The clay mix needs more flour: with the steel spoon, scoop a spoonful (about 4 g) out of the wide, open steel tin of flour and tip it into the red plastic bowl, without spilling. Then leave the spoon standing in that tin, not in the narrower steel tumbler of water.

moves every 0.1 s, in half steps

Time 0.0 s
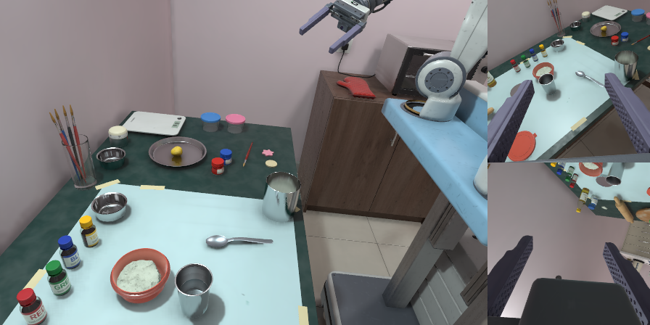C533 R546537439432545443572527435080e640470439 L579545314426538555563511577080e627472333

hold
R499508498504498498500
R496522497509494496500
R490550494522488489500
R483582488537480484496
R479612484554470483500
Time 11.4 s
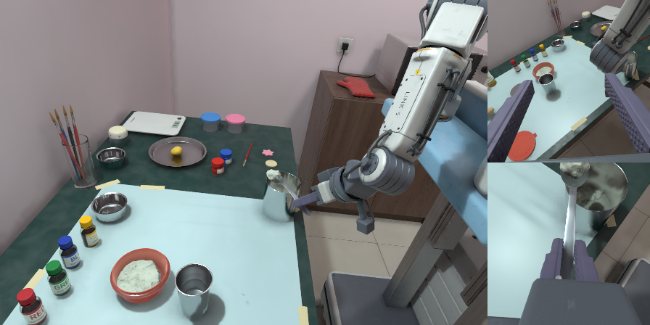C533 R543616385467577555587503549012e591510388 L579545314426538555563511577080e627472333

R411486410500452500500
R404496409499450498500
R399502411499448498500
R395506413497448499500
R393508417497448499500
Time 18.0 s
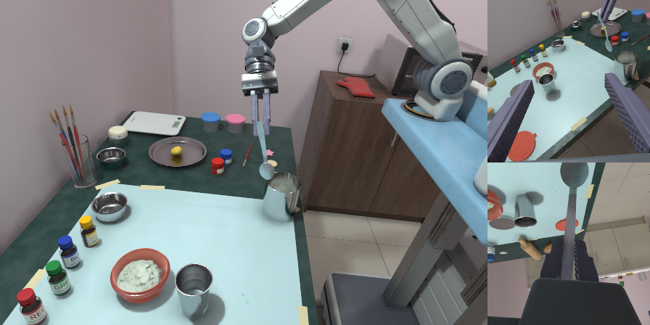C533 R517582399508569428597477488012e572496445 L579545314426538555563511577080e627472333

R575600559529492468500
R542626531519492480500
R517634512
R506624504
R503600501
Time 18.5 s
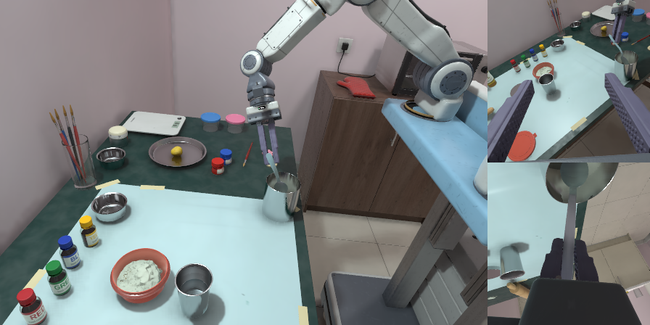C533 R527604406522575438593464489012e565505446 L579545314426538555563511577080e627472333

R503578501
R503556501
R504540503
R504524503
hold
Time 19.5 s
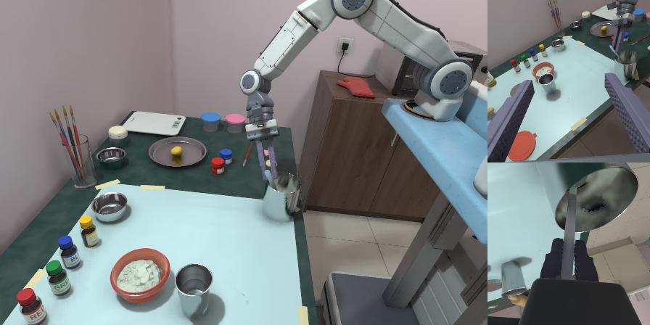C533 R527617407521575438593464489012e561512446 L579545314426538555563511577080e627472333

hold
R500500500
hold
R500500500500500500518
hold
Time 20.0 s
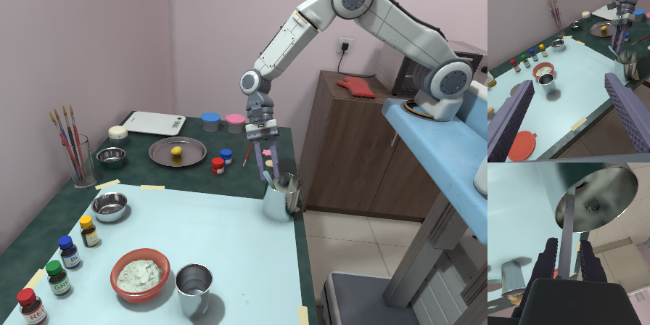C533 R527617407521575438593464489030e561512446 L579545314426538555563511577080e627472333

hold
hold
R500500500500500500505
R495492507
R490482516500500500507
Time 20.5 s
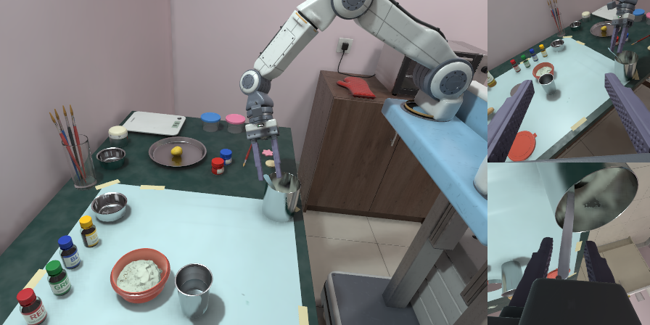C533 R527616407521575438593464489042e561512446 L579545314426538555563511577080e627472333

R489456532
R492430546500500500504
R495406554
R501392557500500500503
R505388556
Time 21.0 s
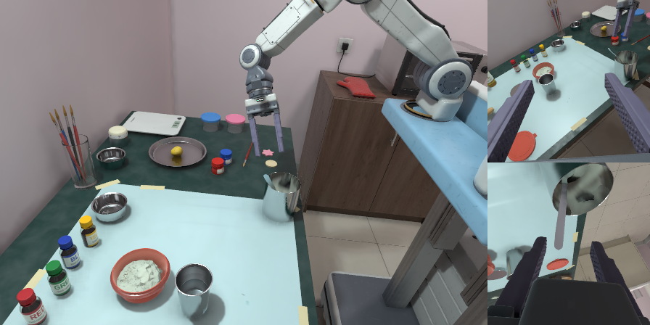C533 R526601416521575438593465489049e566505450 L579545314426538555563511577080e627472333

R506392553
R505412542
R504434531
R504460518
R502480508500500500500
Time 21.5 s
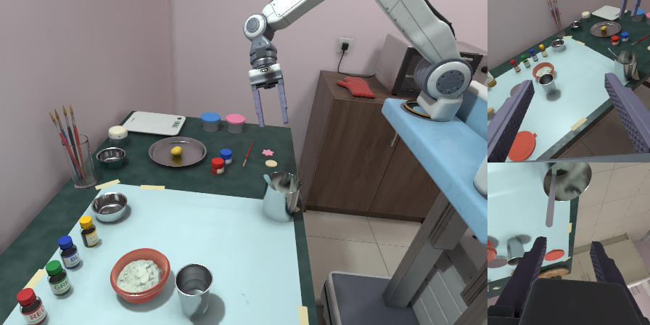C533 R527586423521575438593465488049e573496454 L579545314426538555563511577080e627472333

hold
hold
hold
hold
hold
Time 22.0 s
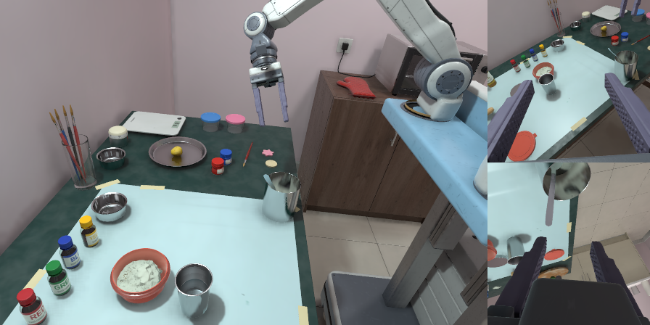C533 R527585424521575438593465488049e573496454 L579545314426538555563511577080e627472333

hold
hold
hold
hold
hold
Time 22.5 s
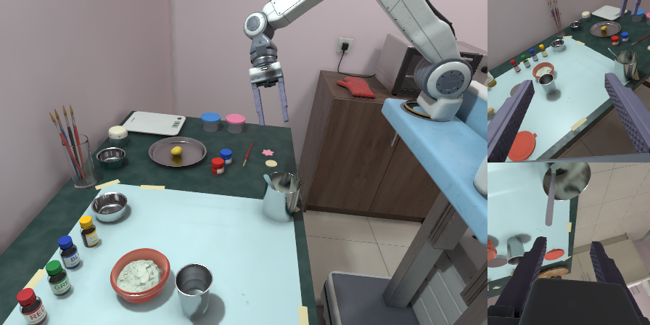C533 R527585424521575438593465488049e573496454 L579545314426538555563511577080e627472333

done
